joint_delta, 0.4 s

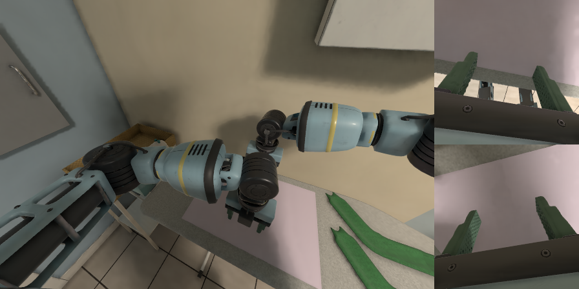R joints 119 28 -110 90 -81 74 -98, 523 -145 956, 0 0 -100, -39 -92 0, 75. L joints 98 2 -87 104 80 -95 78, 339 -71 955, 0 1 -100, -39 -92 -1, 75. Torso joints 464. Base. Head 2 40. Camera 161 3 1392, 76 2 -65, 3 -100 0

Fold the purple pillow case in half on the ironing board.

R445488476479459448508500 L452504450474446547471500 T501 B500500500
